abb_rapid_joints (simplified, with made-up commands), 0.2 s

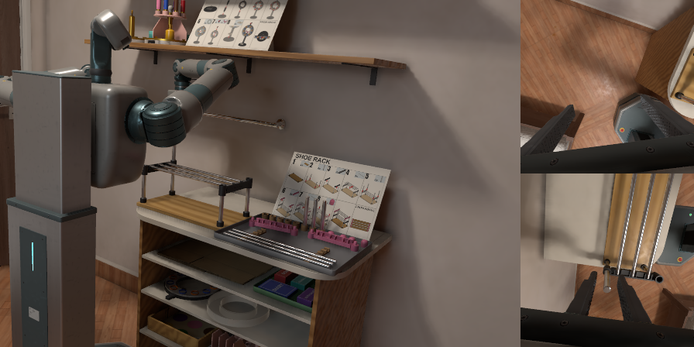R joints 111 -7 -99 64 -67 89 -18, 619 151 314, 0 0 -100, -100 5 0, 40. L joints 93 84 -75 123 -80 105 -117, 419 482 260, 0 0 -100, 39 -92 0, 128. Torso joints 665. Base. Camera -956 -1132 602, 85 47 -22, 50 -86 8
T_ROB_R: MoveAbsJ [110.8,-6.8,-98.6,63.9,-66.8,89.4,-18.1], v10, fine, tool0;
T_ROB_R: g_MoveTo 39.7;
T_ROB_L: MoveAbsJ [92.8,84.0,-75.2,122.7,-80.2,104.5,-117.2], v10, fine, tool0;
T_ROB_L: g_MoveTo 128.0;
Set_torso [664.8];
Set_base [0.0,0.0,0.0];

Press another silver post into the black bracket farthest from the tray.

T_ROB_R: MoveAbsJ [110.6,1.9,-100.4,74.1,-67.5,86.8,-17.4], v300, fine, tool0;
T_ROB_L: MoveAbsJ [92.8,84.0,-75.2,122.8,-80.2,104.5,-117.2], v10, fine, tool0;
